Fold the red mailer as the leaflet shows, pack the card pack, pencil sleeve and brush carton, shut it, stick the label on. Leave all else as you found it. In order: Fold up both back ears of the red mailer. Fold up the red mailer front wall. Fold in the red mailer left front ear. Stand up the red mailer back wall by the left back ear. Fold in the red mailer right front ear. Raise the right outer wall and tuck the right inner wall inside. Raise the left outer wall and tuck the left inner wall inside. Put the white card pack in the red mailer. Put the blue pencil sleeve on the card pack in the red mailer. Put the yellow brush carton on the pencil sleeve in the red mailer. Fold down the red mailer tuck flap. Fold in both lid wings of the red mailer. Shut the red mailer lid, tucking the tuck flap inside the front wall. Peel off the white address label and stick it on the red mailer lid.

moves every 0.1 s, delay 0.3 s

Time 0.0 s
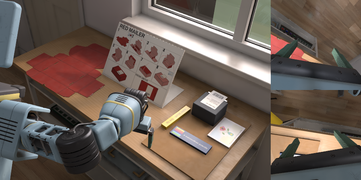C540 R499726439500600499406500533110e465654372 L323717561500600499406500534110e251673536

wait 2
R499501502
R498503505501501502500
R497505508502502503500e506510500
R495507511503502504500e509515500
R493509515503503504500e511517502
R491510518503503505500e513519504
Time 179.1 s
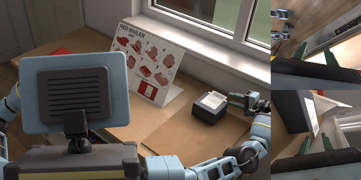C540 R607732511429522567484402515036e594725417 L431726475510600500500500600054e364711448

R498500502500500500478
R501499499
hold
hold
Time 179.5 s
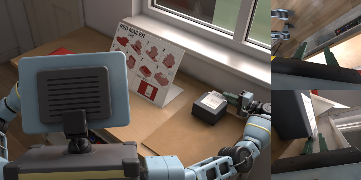C540 R603734516428514568490401510011e592728420 L431727475510600500500500600054e364710448

R501499499
hold
R501499499501500500500
R499497497504500497500
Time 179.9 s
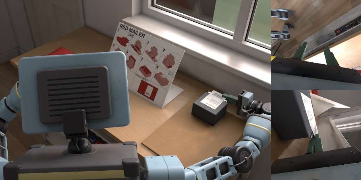C540 R603734515428514568490401510000e592728420 L431727475510600500500500600054e364711448

R497493495507500493500
R495488492512500490500
R494483492516499488500e509503478
R493482492517499487500e508502480
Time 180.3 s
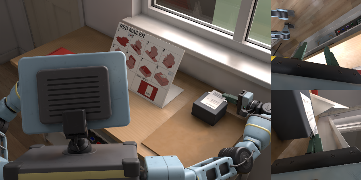C540 R603733515429514569488401507000e592729419 L431727475510600500500500600054e364711448

R492482492518499486500
R492482492518499486500
R493481492517499487500
R493481492515499488500
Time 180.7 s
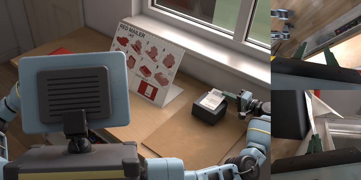C540 R600726512430511571471405487000e596731410 L431726475510600500500500600054e364710448

R493480493513499490500
R495479494510499492500
R496479496507500494500
R497483497504500496500
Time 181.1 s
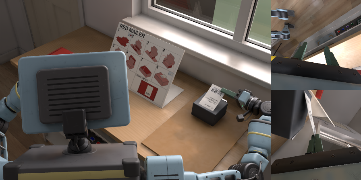C540 R597718509431507572454419464000e598733404 L431727475510600500500500600054e364710448

R499488498503500498500
R500493499
hold
hold
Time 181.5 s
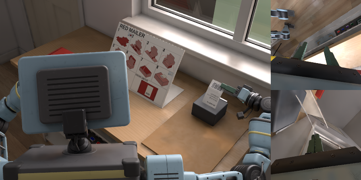C540 R595710507431505572447428455000e599731402 L431726475510600500500500600054e364710448

hold
L500498501499494499500e499493500
R498499500500500499500 L501495503497487499497e496486499
R490493499500499497500 L501492506496480498500e492475497
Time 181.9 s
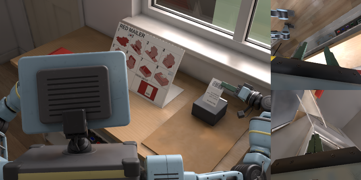C540 R595708506431505572447429454000e599731402 L431726475510600500500500600054e364710448

R479486499501497494500e504492497 L502489507495475497497e491468494
R464481498502495491500e504489497 L502488507495472496500e491466493
R452479497503494489500 L502488508495471496500e492468492
R444486497503493488500 L501489508494471496500e495477494
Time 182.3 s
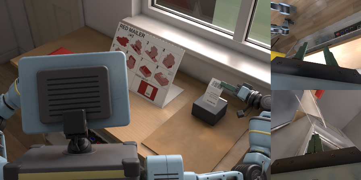C540 R593707506431506572446430453000e599731402 L432725476511599498483504598051e362704448

R441493497504492488500 L502489508494472496496
R441496497504492489500 L502489508494472497500
R441496496504492489500 L503488508494472497497
R441496496503492489500 L502489508494472497500
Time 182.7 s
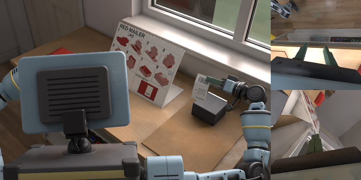C540 R574700505426514566440441446000e601727402 L432720480518598496444514582049e360692445

R441496496503492489500 L502489508493472497500
R440497497504491489500e490496525 L502489508492472497500e502492499
R441497496504491489500e487496529 L503489507492473497495e502491500
R441496496504491490500e483498532 L502489507491473497500e503492499
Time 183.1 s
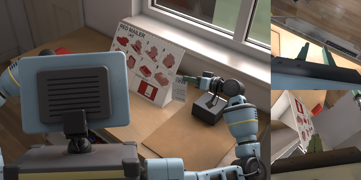C540 R548698503422523558438454436000e599727407 L433715483524597496417523551042e360689445

R441496496504491491500 L502489508490473497500
R441496496505490492500 L502489508490473497500
R441496496505489493500 L502489507490473498496
R441496496505488493500 L502488507489473498500
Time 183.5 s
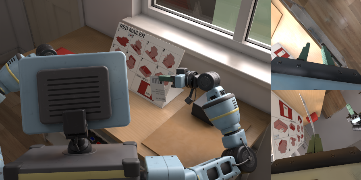C540 R523697501419533549441468425000e593725419 L434710486530595495405530510037e361686445

R440496495504488493500 L502488508488474498497
R441496496504489493500 L502489508488474498500e505493500
R442496496505489493500 L502490507488474498500e504490499
R441497495505489493500 L502489507487474498500
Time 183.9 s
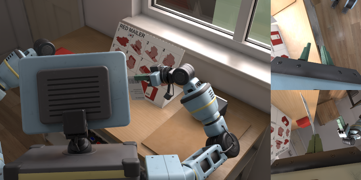C540 R494695499416540537453482414000e577723439 L435704490536593492413531462030e364683445

R442500496505489494500 L502489508487474498495
R445507496505489494500e463491520 L502488508487474499500
R451514496505489495500 L502489507487475499500
R464514497503491497500 L502489507488475498500
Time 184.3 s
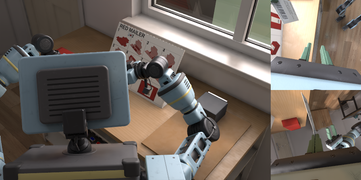C540 R472693497415545527465491407000e564720449 L436701493541591490432524431030e366680445

R477511498502495499500 L502490507489477498497
R490506499501498499500 L502492506491482499500
L502495504494489499500
L501498502497495500500
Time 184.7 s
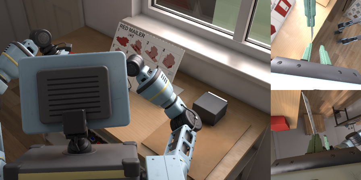C540 R451698496415550517480499402000e550718456 L437696496546588490463509407025e368678445

hold
hold
L499500500501500500500
R500500500
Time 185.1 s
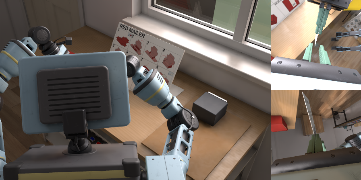C540 R449699496415550516482500402000e548718456 L438693498549586490481500402022e370677445

hold
hold
B500501499
B502503498
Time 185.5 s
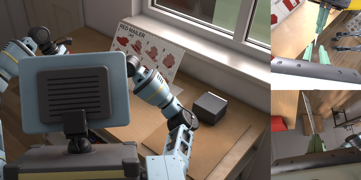C540 R449699496415550516482500402000e548718456 L437693498549587491481500402022e369677445

B503506497
B504508496
B505510494
B506513493
B508515492
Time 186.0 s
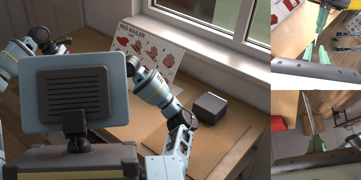C540 R448699496415550516481500402000e547718456 L437693499549587491481500402022e369677446

B509517491
L500500500 B510519489
B511522488
B512524487
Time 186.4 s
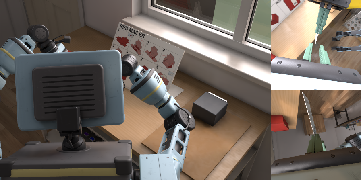C540 R446699499415550518479500402000e544718457 L435693501549587490479500402022e365677450

B513525486
B514527485
B515529484
B515530483
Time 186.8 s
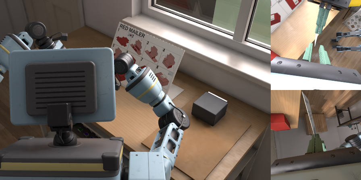C540 R442699504416550521476500403000e538718458 L431693506548587488476500403022e359677458

B516532482
B517533481
B518534481
B519536480
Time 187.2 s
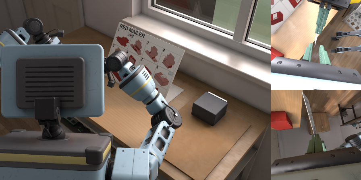C540 R437699510417550525471500404000e531718460 L426693514548587486471500404022e352677469

B519537480
B520538479
B520538479
B521539478
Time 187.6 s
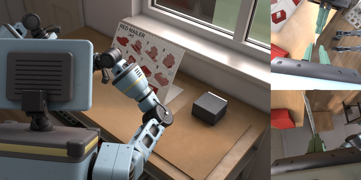C540 R431699519419550530466500406000e522718463 L420693523547587483466500406022e344677482

B521540478
B521540477
B521540477
B521541477
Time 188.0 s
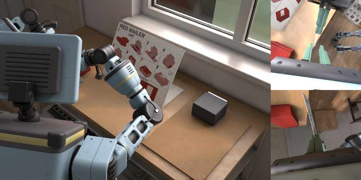C540 R425699529421550535460500408000e512718468 L414693533546587480460500409022e336677497

B521541478
B521540477
B521540478
B521539478
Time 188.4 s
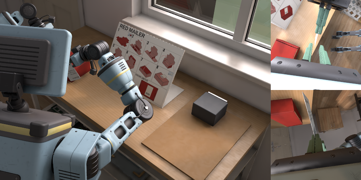C540 R419699539423550540454500411000e503718472 L409693544544587477453500412022e329677514

B520539478
B520538478
B519537479
B519537480
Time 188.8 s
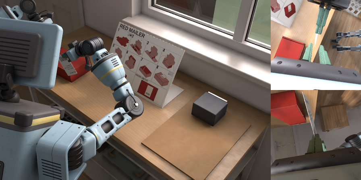C540 R415699550426550545448500415000e493718478 L405693556543587474448500415022e323677531

B519536480
B518534481
B517533482
B516531483
